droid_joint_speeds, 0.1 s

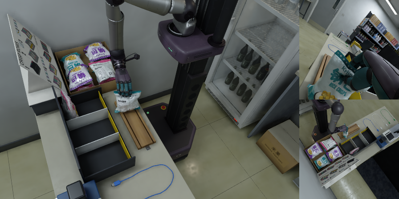R joints 5 71 -10 110 -90 -75 -1, 388 110 972, 6 46 -88, 13 88 47, 8, tips 15 34 124, 21 58 125, 4 57 125, -13 54 122, -28 56 109. Torso joints 918. Base. Camera 683 838 1896, -32 -55 -77, -90 42 8

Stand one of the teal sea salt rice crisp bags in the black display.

[-0.02, -0.55, -0.04, 0.42, 0.03, 0.00, 0.16, 1.00, 0.000, 0.000, 0.000, 0.000, 0.000, 0.000, 0.000, 0.000, 0.000, 0.000, 0.000, 0.000, 0.000, 0.000, 0.000, 0.000, 0.000, 0.000, 0.00]
